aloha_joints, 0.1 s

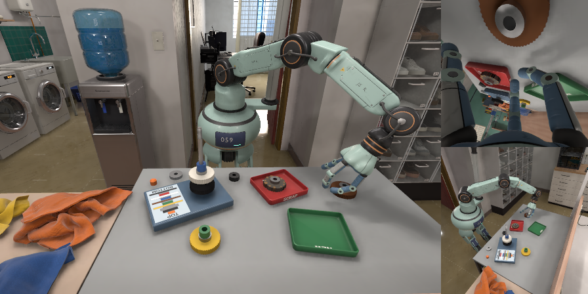R joints -37 60 55 -24 83 57, 483 283 52, -10 -48 -87, 98 -20 0, 70, tips 0 -98 139, 13 8 146, -14 8 147. Torso joints 262. Base. Camera 1043 -61 480, -89 1 -46, 1 100 0
[-0.647, 1.045, 0.957, -0.421, 1.449, 1.001, 0.50, 0.000, -0.098, 0.139, 0.013, 0.008, 0.146, -0.014, 0.008, 0.147, 0.262, 0.000, 0.000, 0.000]

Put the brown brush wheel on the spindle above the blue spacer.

[-0.690, 1.083, 0.883, -0.454, 1.464, 0.943, 0.49, 0.000, -0.097, 0.140, 0.013, 0.008, 0.146, -0.014, 0.008, 0.146, 0.262, 0.000, 0.000, 0.000]
